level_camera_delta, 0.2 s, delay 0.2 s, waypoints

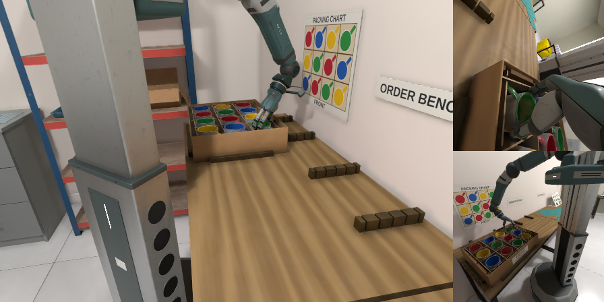R 126 346 1017, -31 93 19, -52 0 -86, 73, tips 15 3 125, 21 89 125, 4 91 125. Base. Camera 442, -2 41 91, 100 5 0

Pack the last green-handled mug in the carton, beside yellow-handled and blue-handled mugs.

R500499500500501499510t500495500i500506500m500505500
